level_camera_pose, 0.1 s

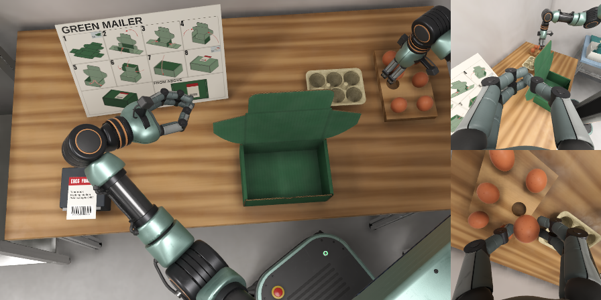R 478 1206 593, 0 100 0, -78 0 -63, 37, tips 0 -27 145, 12 26 146, -12 27 147. L -82 928 378, 76 41 51, 56 0 -83, 0, tips 0 4 145, 12 -5 146, -12 -4 146. Base. Camera 1322, 0 96 29, 100 0 0
R620802398500600500422500437037t500500500i500500500m500500500 L480732344576541551556500417000t500500500i500500500m500500500 B500500500

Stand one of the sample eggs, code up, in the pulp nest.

R606799395500600500414500449022t500506499i500496499m500495499 L479732344576541551556500417000t500499500i500500499m500502499
